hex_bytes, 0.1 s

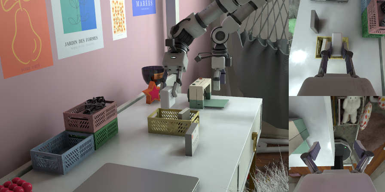R 299 358 1372, 0 100 0, 41 0 91, 96. L 61 268 1008, -27 71 -65, -92 0 39, 28. Camera 1151, -1 27 96, 100 5 0

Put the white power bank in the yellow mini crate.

8008008008008008000007807FF889800800800C3A
